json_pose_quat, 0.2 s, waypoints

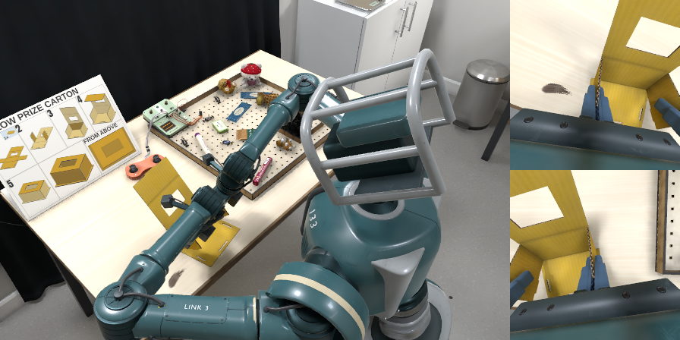R 447 -56 813, 40 0 -91, 0 -100 0, 2. L 446 72 815, 41 -1 -91, -1 -100 1, 2. Base. Camera -49 569 1712, 36 -62 -69, -87 -50 -1
{"right": {"position": [0.447, -0.056, 0.813], "rotation": [0.001, 0.979, -0.002, 0.206], "gripper": 0.002}, "left": {"position": [0.446, 0.072, 0.815], "rotation": [0.006, 0.978, -0.006, 0.209], "gripper": 0.002}, "base": [0.000, 0.000, 0.000]}

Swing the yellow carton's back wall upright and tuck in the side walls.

{"right": {"position": [0.431, -0.056, 0.801], "rotation": [0.008, 0.940, -0.001, 0.341], "gripper": 0.000}, "left": {"position": [0.429, 0.072, 0.805], "rotation": [0.009, 0.940, -0.006, 0.341]}}
